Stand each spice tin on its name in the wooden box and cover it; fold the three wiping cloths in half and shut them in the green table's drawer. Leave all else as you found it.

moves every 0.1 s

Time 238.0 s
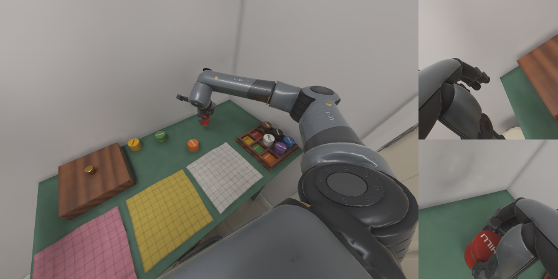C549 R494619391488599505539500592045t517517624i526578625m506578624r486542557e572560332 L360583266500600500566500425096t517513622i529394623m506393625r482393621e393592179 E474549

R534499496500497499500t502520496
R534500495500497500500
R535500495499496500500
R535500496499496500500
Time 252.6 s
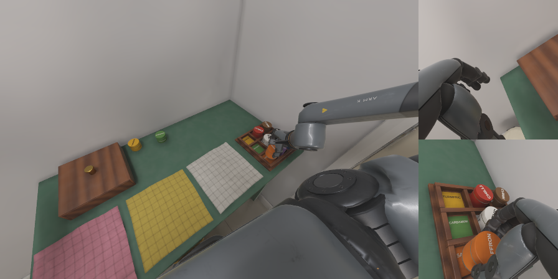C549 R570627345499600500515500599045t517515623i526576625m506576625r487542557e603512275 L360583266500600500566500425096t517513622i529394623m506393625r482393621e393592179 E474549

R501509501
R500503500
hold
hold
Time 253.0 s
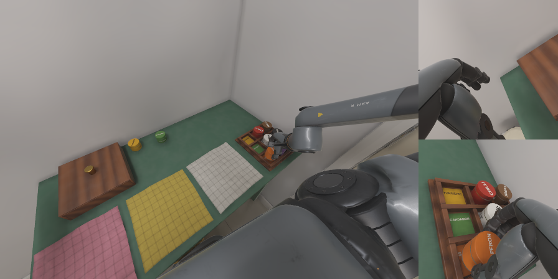C549 R571629345500600500515500599045t517515623i526576625m506576625r487542557e604514277 L361583266500600500566500425096t517513622i529394623m506393625r482393621e393592179 E474549

hold
R500501500
R500503500
R499504501
R499505501
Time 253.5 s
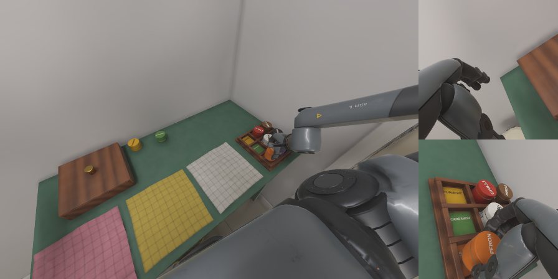C549 R570631346500600500515500599045t517515623i526576625m506576625r487542557e605515278 L360583266500600500566500425096t517513622i529394623m506393625r482393621e393592179 E474549

R500505500
R500505500
R500505500
R500499499
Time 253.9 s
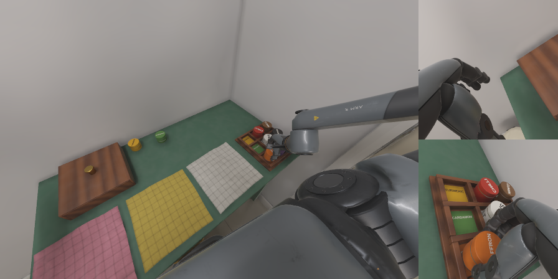C549 R570633346500600500515500599045t516515623i526576625m506576625r487542557e605516280 L360583266500600500566500425096t517513622i529394623m506393625r482393621e393592179 E474549

R500496500
hold
hold
hold
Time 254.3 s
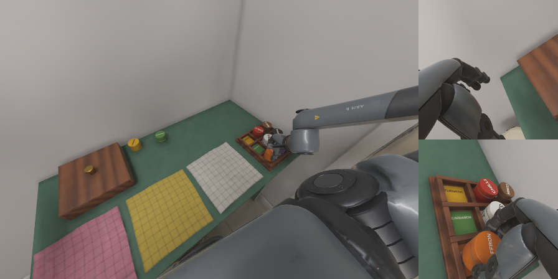C549 R571632346500600500515500599045t517515623i526576625m506576625r487542557e605516279 L361583266500600500566500425096t517513622i529394623m506393625r482393621e393592179 E474549

hold
hold
R501500500
R501500501
R501501501
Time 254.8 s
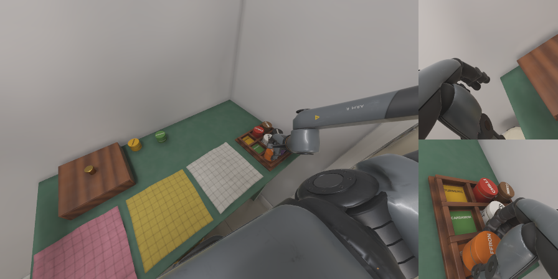C549 R571632346500600500515500599045t517515624i526576625m506576625r487542557e605516280 L361583266500600500566500425096t517513622i529394623m506393625r482393621e393592179 E474549

R501502500
R501503500
R500503500t503521497i499489498r500501499
R500503500
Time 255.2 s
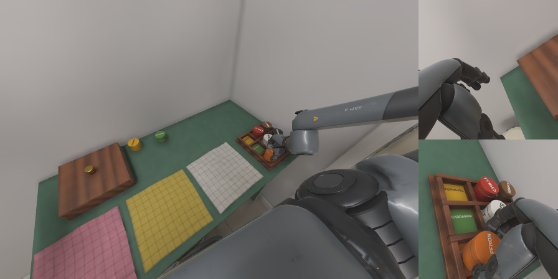C549 R571633346500600500515500599045t517515624i526576625m506576625r487542557e605517280 L360583266500600500566500425096t517513622i529394623m506393625r482393621e393592179 E474549

R500503500
R500503500
R500503500
R500503500
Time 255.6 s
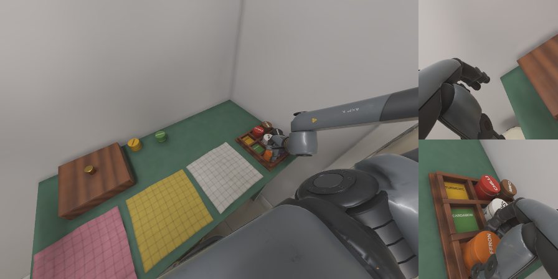C549 R571635346500600500515500599045t518515624i526576625m506576625r486543556e606518281 L360583266500600500566500425096t517513622i529394623m506393625r482393621e393592179 E474549

R500503499
R500503499
R500503500
R500499500
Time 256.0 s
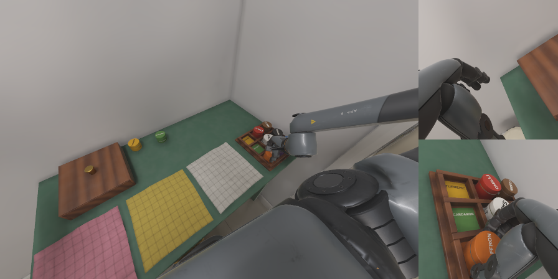C549 R571636346500600501515499599045t518515624i526575625m506576624r486543556e606518282 L361583266500600500566500425096t517513622i529394623m506393625r482393621e393592179 E474549

hold
hold
hold
Rt501521496
hold
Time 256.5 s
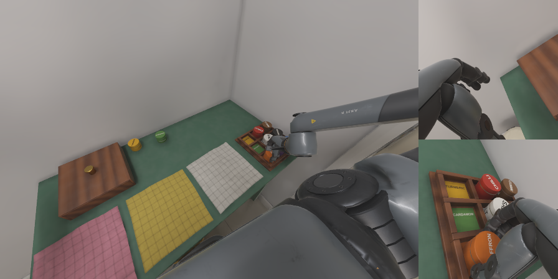C549 R571635346500600500515500599045t518515624i526575625m506576625r486543556e606518282 L361583266500600500566500425096t517513622i529394623m506393625r482393621e393592179 E474549

R500500500t500513498i500494499m500494498
Rt500502500i500499500m500499500
Rt500499500i500501500m500501500
Rt501499500i500502500m500501500
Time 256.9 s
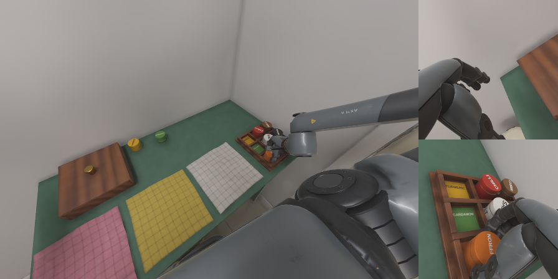C549 R571635346500600500515500599047t517513624i526576625m506577625r486543556e606518282 L360583266500600500566500425096t517513622i529394623m506393625r482393621e393592179 E474549

Rt501499500i500502500m500502500
Rt500498500i500503500m500503500
Rt500493500i501508500m500508500r500499503
Rt499493500i501508500m500508500r500498506
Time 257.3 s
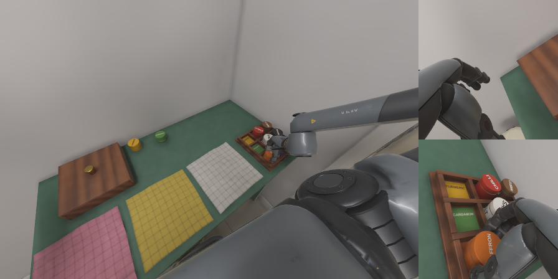C549 R571635346500600500515500599054t518510624i527580625m506580625r486543557e606518282 L360583266500600500566500425096t517513622i529394623m506393625r482393621e393592179 E474549

Rt499496500r500497507
Rr500498506
Rt500501500r500499505
Rr500500503
